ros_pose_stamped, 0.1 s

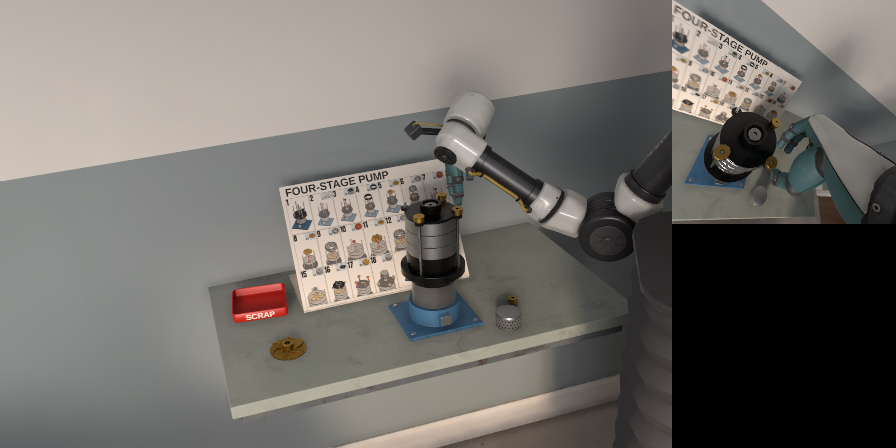R 457 -366 310, 0 0 -100, 24 -97 0, 31, tips 15 23 124, 23 70 125, 6 70 125, -10 40 66, -21 39 59. Base. Camera 259 943 880, 30 -85 -43, -95 -29 -9
pose: {position: {x: 0.4572, y: -0.3657, z: 0.3103}, orientation: {x: -0.992, y: -0.123, z: 0.000, w: 0.001}}
gripper: {position: 0.0314}
thumb: {thumb_x: 0.0147, thumb_y: 0.0233, thumb_z: 0.1240}
index: {index_x: 0.0234, index_y: 0.0697, index_z: 0.1252}
middle: {middle_x: 0.0063, middle_y: 0.0698, middle_z: 0.1253}
ring: {ring_x: -0.0096, ring_y: 0.0399, ring_z: 0.0663}
little: {little_x: -0.0213, little_y: 0.0391, little_z: 0.0595}
base: {forward: 0.0000, left: 0.0000, turn_left: 0.000}

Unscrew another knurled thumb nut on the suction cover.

pose: {position: {x: 0.4572, y: -0.3651, z: 0.2986}, orientation: {x: -0.997, y: -0.080, z: -0.001, w: 0.000}}
gripper: {position: 0.0317}
thumb: {thumb_x: 0.0147, thumb_y: 0.0235, thumb_z: 0.1240}
little: {little_x: -0.0212, little_y: 0.0391, little_z: 0.0589}
